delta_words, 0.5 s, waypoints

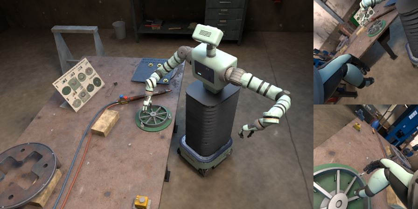R -144 1230 1310, 7 100 -5, -54 0 -84, 55, tips 13 7 104, 20 73 105, 5 75 105. L 452 1119 926, 0 100 0, 98 0 -19, 19, tips 13 -24 104, 18 -56 106, 3 -55 105. Base. Camera 1361, -4 67 74, 100 7 0

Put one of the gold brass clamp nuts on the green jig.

R left 60 down 4 away 111 tipaway 1 cw 3 close 19t500509500i500492500m500491500 L right 0 open 1t500501500m500500500 B500500500
